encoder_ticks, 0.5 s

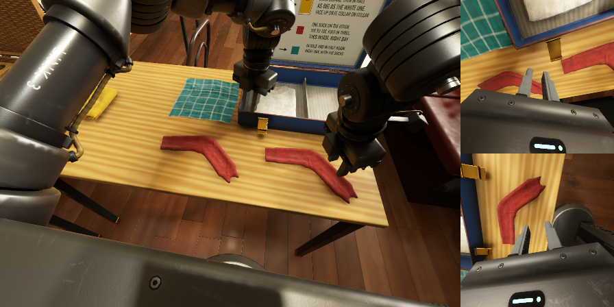R joints 128 17 -115 135 -68 17 91, 393 -187 177, 7 -19 -98, -94 -35 0, 30. L joints 112 -7 -124 66 -68 37 -48, 590 33 144, -5 3 -100, -49 -87 -1, 20. Torso joints 650. Base. Head 10 55. Camera 121 12 555, 56 10 -82, 17 -98 0
3499,2239,736,3582,1273,2244,3084,30,3323,1970,642,2794,1271,2464,1503,20,650,0,0,2048,2161,2675

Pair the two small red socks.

3499,2239,736,3581,1273,2243,3080,30,3323,1973,643,2798,1271,2461,1504,20,650,-2,0,2039,2162,2675
